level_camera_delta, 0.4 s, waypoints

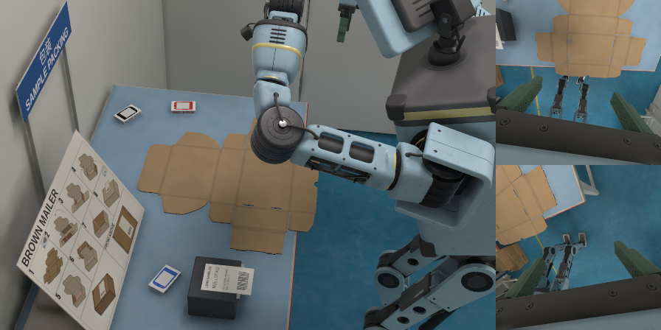R 313 1185 1815, -10 96 -27, 24 28 93, 110. L 109 1052 1391, 0 100 0, 30 0 96, 110. Base. Camera 1435, 2 69 72, 100 -3 0

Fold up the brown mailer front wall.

R449556433492475506500 L500500500 B500500500
